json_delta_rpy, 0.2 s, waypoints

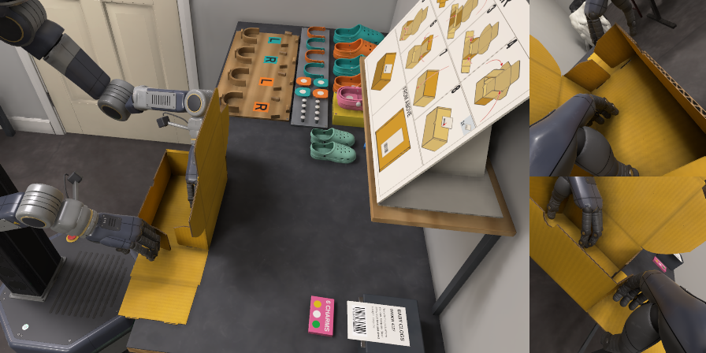R 431 -167 817, 16 4 -99, 96 22 16, 48, tips 15 15 124, 21 78 126, 4 77 126, -12 79 122, -28 82 109. L 528 28 796, 6 1 -100, -3 100 0, 87, tips 14 1 125, 21 -99 125, 3 -103 124, -13 -98 121, -28 -98 106. Base. Camera 760 -646 1618, -6 68 -73, 99 12 2

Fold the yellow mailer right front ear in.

{"right": {"position": {"x": 5.9, "y": 16.3, "z": 6.2}, "rotation": {"roll": -0.5, "pitch": 2.2, "yaw": -2.2}, "grip": 0.41, "thumb": {"thumb_x": 0.0, "thumb_y": 4.0, "thumb_z": 0.0}, "index": {"index_x": -0.1, "index_y": -5.4, "index_z": 0.0}, "middle": {"middle_x": 0.0, "middle_y": -6.0, "middle_z": 0.0}, "ring": {"ring_x": 0.0, "ring_y": -5.0, "ring_z": -0.6}, "little": {"little_x": 0.0, "little_y": -5.9, "little_z": 0.1}}, "left": {"position": {"x": -2.6, "y": 2.0, "z": -12.3}, "rotation": {"roll": 1.2, "pitch": 0.9, "yaw": -0.2}, "grip": 0.75, "thumb": {"thumb_x": 1.3, "thumb_y": -7.3, "thumb_z": 0.9}, "index": {"index_x": 0.1, "index_y": 6.0, "index_z": 1.0}, "middle": {"middle_x": 1.1, "middle_y": 2.2, "middle_z": 1.1}, "ring": {"ring_x": -0.2, "ring_y": 0.1, "ring_z": -0.2}, "little": {"little_x": 0.2, "little_y": 0.9, "little_z": 0.2}}}
